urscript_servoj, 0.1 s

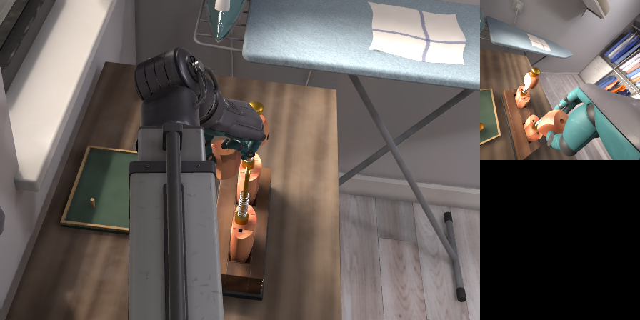R joints -15 103 35 -34 -84 65, 625 56 305, 5 1 -100, 62 -78 3, 37, tips 16 20 122, 24 72 123, 6 72 123, -8 28 64, -17 31 57. Torso joints 710. Base. Camera -167 -30 1053, 72 6 -69, 17 -98 9
servoj([-0.2632, 1.7898, 0.035, -0.5926, -1.4664, 1.1418])
rq_move(153)
set_thumb([0.016, 0.020, 0.122])
set_index([0.024, 0.072, 0.123])
set_middle([0.006, 0.072, 0.123])
set_ring([-0.008, 0.028, 0.064])
set_little([-0.017, 0.031, 0.057])
set_torso([0.710])
set_base([0.000, 0.000, 0.0000])

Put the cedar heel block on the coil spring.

servoj([-0.2513, 1.7781, 0.058, -0.6752, -1.6291, 1.3633])
rq_move(193)
set_thumb([0.016, 0.038, 0.118])
set_index([0.023, 0.062, 0.121])
set_middle([0.005, 0.063, 0.121])
set_ring([-0.008, 0.028, 0.062])
set_little([-0.016, 0.031, 0.058])
set_base([0.000, 0.000, 0.0001])
